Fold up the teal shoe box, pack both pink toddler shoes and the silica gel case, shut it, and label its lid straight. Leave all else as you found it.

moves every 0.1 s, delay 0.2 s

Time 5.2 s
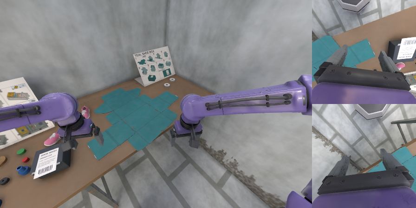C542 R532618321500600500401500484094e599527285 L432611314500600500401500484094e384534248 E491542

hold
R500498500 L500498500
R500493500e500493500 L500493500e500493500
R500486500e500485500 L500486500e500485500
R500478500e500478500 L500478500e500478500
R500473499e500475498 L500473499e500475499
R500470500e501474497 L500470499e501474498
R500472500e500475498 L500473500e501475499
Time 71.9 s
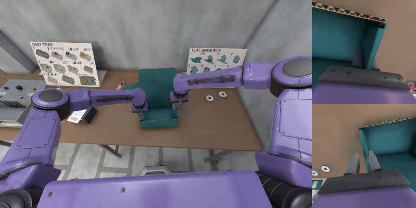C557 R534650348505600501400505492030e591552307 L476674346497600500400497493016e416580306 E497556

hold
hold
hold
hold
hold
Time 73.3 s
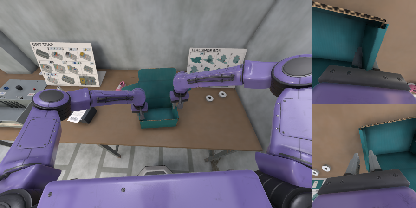C557 R534649348505600501400505492030e591551308 L476675346497600500400497493016e416580306 E497556

L499513500
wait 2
L499508500
L499505500
L499503500
L499502500500500502500
L499501500
hold
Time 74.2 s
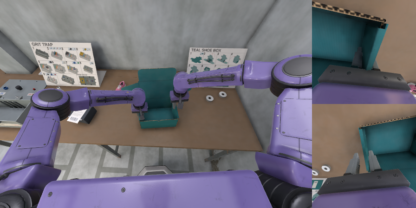C557 R534649348505600500400505492030e591551307 L476675345497600500400497493016e416580305 E497556

L501502500500500500500
L501503500
L501505500
L500506500
L500508500e500507499
L500510500
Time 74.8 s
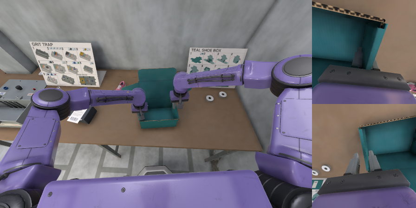C557 R534649348505600501400505492030e591551307 L476674345496600500400496493015e416580306 E497556

L500512500
L500513500
hold
hold
L500506500500500500506
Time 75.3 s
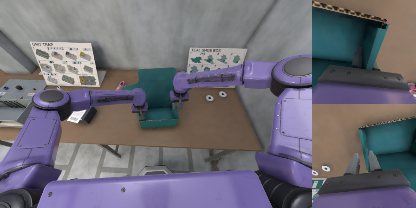C557 R534649348505600501400505492030e591551307 L476675346496600500400496493016e416581306 E497556

L500500499500500500514
L500495499
R502499498 L500489500
R508495482500500501500 L500475500e496487500
R516492465501501502500 L500461499e491481498
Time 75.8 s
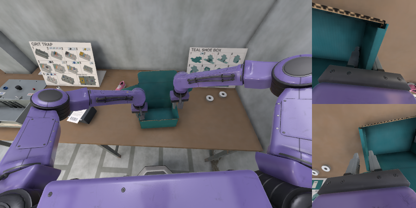C557 R534649347505600500400505492030e591551306 L476674344496600500400496493029e415579305 E497556

R521490454 L498448497e486473496
R522489451500502502500e535488473 L495444491e483468493
R522489451e534491471 L484453479500501500500e472470485
R522490452499502501500e535496467 L472467465500501499500e460477477
R521490452499501501500e535498464 L463479455e451485469
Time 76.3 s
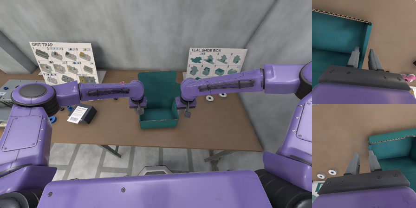C557 R541646333502600502400502493030e602547298 L475657344496600500400496493029e410570304 E497556

R520490454499501501500e533502464 L459485451499500499500
R514493468 L459488449499501499500
R507497485 L460490449499501499500
L460490450499501499500
L461491453499501499500e461508442
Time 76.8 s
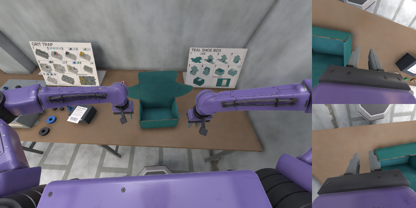C557 R550641313500600501400500495030e618546283 L459645325498600501400498494029e389562289 E497556

L474494467499500499500
L488497483
hold
hold
hold
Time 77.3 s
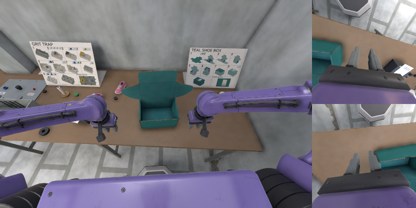C557 R551641312500600501400500495030e619546283 L446641307501600502400501495029e375564268 E497556

hold
hold
R499499498
R500499497 L499500498
R500499497
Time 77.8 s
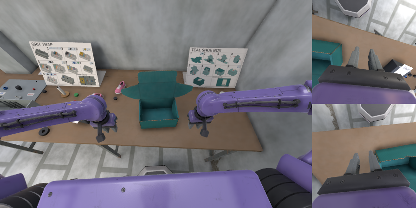C557 R551641312500600501400500495030e618546282 L445641307500600501400500495029e374564268 E497556

hold
hold
hold
hold
hold
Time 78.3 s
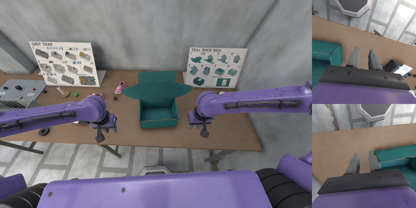C557 R550641311500600501400500495030e618545282 L445641306500600501400500495029e374564267 E497556

B500500504
B500500511
B500500519
B500500526
R499500500 L499500499 B500500533
B500500539
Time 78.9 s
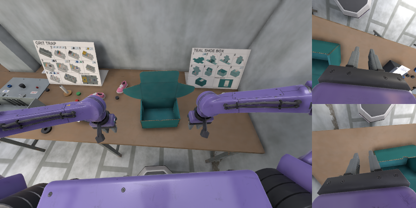C557 R550641311500600501400500495030e618545282 L445641306500600501400500495029e374564267 E497556

R499500500 B500500546
B500500552
L499500500 B500500558
B500500563
B500500568
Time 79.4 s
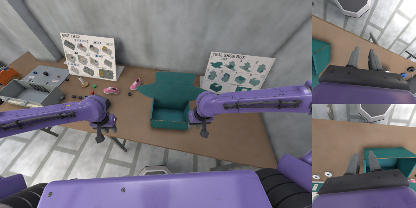C557 R550641311500600501400500495030e618545282 L445641306500600501400500495029e373564267 E497556

B500500572
R499500500 B500500576
B500500579
B500500582
L499500499 B500500584
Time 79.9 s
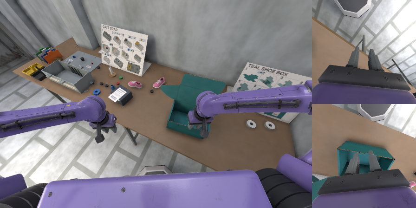C557 R550641311500600501400500495030e618545282 L445641306500600501400500495029e374564267 E497556

B500500586
B500500587
B500500587
B500500587
B500500586
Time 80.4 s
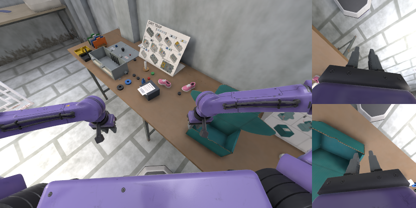C557 R550641311500600501400500495030e618545282 L445641306500600501400500495029e373564266 E497556

B500500585
B500500582
B500500579
B500500576
B500500572
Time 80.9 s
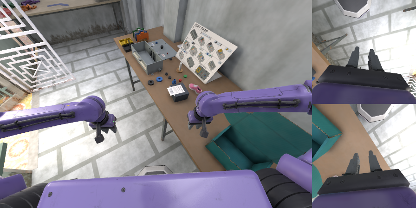C557 R550641311500600501400500495030e618545282 L445641306500600501400500495029e374564266 E497556

B500500567
R501500500 L501500500 B500500562
B500500557
B500500551
B500500545
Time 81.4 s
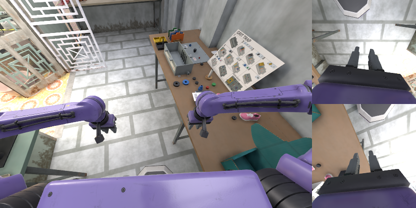C557 R550641311500600501400500495030e618545282 L445641306500600501400500495029e374564266 E497556

B500500538
B500500531
B500500524
R501500499 L501499501 B500500517
B500500510
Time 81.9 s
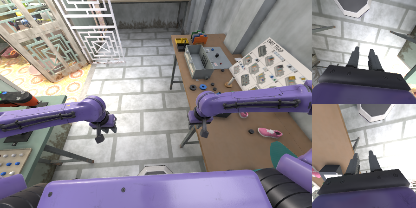C557 R550641311500600501400500495030e618545282 L445641306500600501400500495029e374564267 E497556

hold
R501500500 L501500500
hold
hold
hold
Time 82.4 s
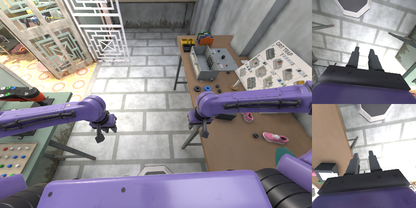C557 R550641311500600501400500495030e618545282 L445641306500600501400500495029e374564267 E497556

hold
B503500500
B509500500
B517500500
B526500500
B534500500
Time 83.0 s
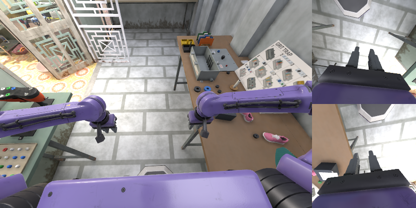C557 R550641311500600501400500495030e618545283 L445641307500600501400500495029e374564268 E497556

B541500499
B547500499
B553500499
B558500499
B563500499
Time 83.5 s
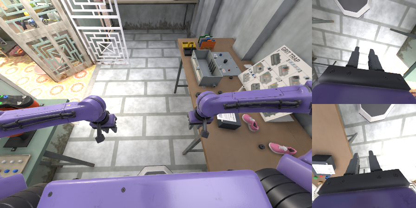C557 R550641311500600501400500495030e618545282 L445641306500600501400500495029e374564267 E497556

B567500499
B570500498
B572500498
B574500498
B574500499
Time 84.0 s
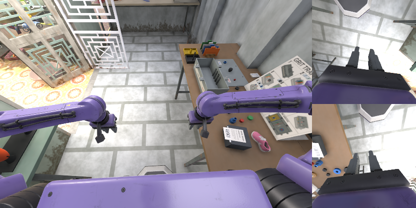C557 R550641311500600501400500495030e618545282 L445641306500600501400500495029e374564267 E497556

B573500499
B571500499
B569500499
B566500499
B561500499
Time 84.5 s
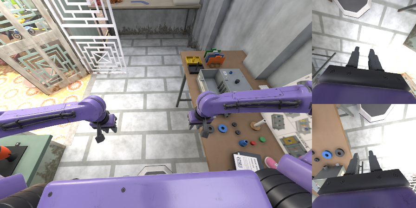C557 R550641311500600500400500495030e618545282 L445641306500600500400500495029e374564267 E497556

B556500498
B551500499
B545500499
B537500499
B530500499
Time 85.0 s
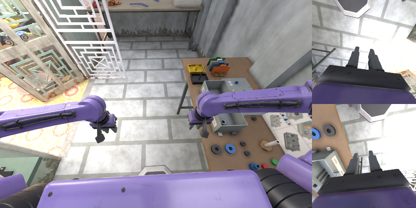C557 R550641311500600500400500495030e618545281 L445641306500600500400500495029e374564266 E497556

B522500500
B514500500
B507500500
B505500497
B511500491
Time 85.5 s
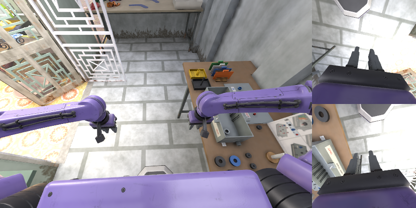C557 R550641311500600500400500495030e618545281 L445641306500600500400500495029e374564266 E497556

B520499483
B529499475
B538499469
L501501503 B546498463
R501500501 B553498456
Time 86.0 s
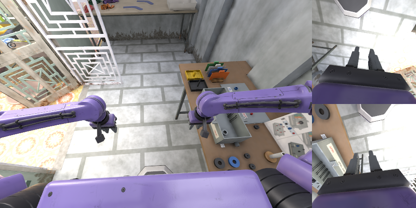C557 R550641311500600501400501495030e618545283 L445641307500600501400500495029e374564268 E497556

L501500501 B558497452
B563497448
R501501501 B567496444
B570496443
L501500501 B572496442
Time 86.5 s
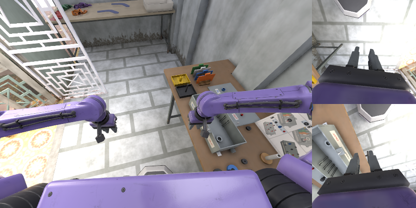C557 R551640311500600501400500495030e618546282 L445641307500600501400500495029e374564268 E497556

B573496442
B572496441
B569496443
B566496446
B562497449
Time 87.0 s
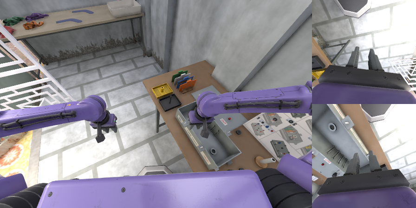C557 R551641311500600501400500495030e619545281 L445641306500600501400500495029e374564267 E497556

B556497454
B550498459
B543498465
B535498472
B527499478
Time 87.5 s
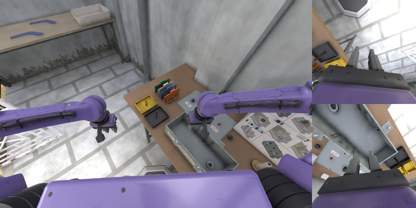C557 R550641311500600500400500495030e618545281 L445641306500600500400500495029e374564267 E497556

B518499487
R499499498 L499499497 B509499494
hold
hold
hold
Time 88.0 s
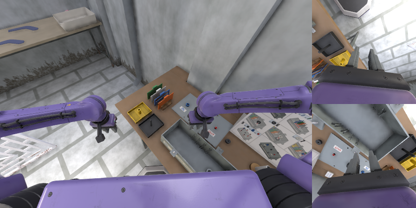C557 R550641310500600500400500495030e618545281 L445641306500600500400500495029e374564266 E497556

hold
hold
hold
hold
hold
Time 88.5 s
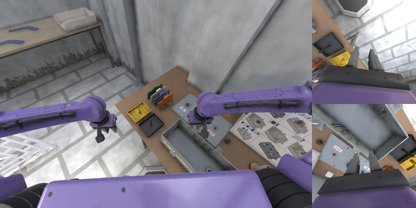C557 R550641311500600501400500495030e618545282 L445641306500600501400500495029e374564267 E497556

R520500513502509499540
R540500527503519499540
R555501537505525499540e525517469
R557502537505526498519e521519473
R557505536505527497500
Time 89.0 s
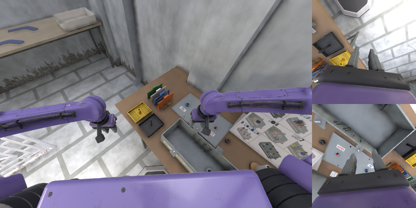C557 R557641315501600502400501505063e622547278 L445641306501600501400501495029e374564267 E497556

R556508536505526497500
R555512537505526497500
R554516536505525498500e502510501
R554519536504524498500e499507507
R554521535504522498500e496505512
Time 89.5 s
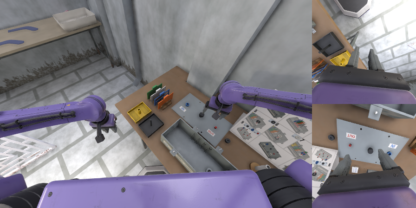C557 R583643332506599508411502545082e628554269 L445641306500600501400500495029e374564267 E497556

R553521537504518498500e493503517
R551519538504514498500e491505521
R550518540503509499500e488507526
R549518541502505499500e486511528
R548518542e483516532
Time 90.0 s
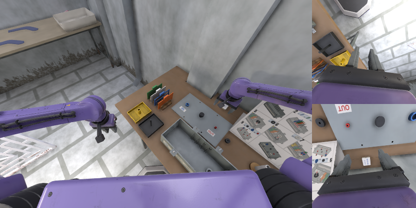C557 R607653349512599511430501572082e626556275 L445641306500600501400500495029e374564267 E497556

R545520541e481522532
R534524532501500500500e482526529
R522527520e485525522
R510519510e491516512
R503509504e497508503
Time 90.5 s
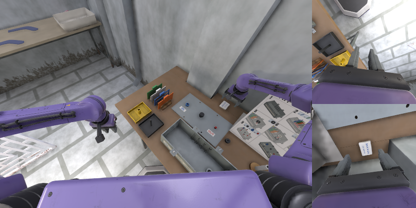C557 R628662367513599511434500575082e618564289 L445641306500600501400500495029e374564267 E497556

Re500502500
hold
hold
hold
hold
